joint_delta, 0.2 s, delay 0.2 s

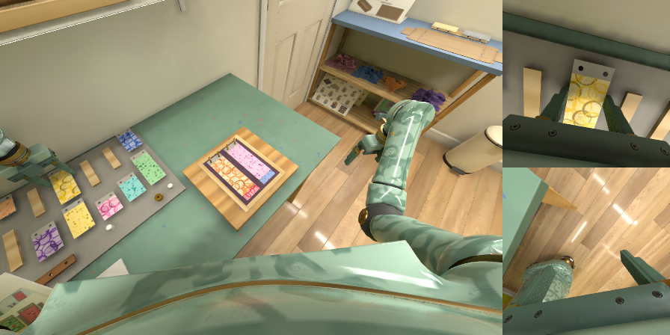R joints 29 14 26 92 113 159 82, 439 -457 15, 0 0 -100, 0 -100 0, 110. L joints 63 62 -63 48 107 -91 50, 477 614 25, 0 1 -100, 64 -77 -1, 57. Torso joints 313. Base. Camera 143 -7 533, 51 -6 -86, -11 -99 0

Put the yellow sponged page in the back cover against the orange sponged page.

L508516502529508479522490 B500500500
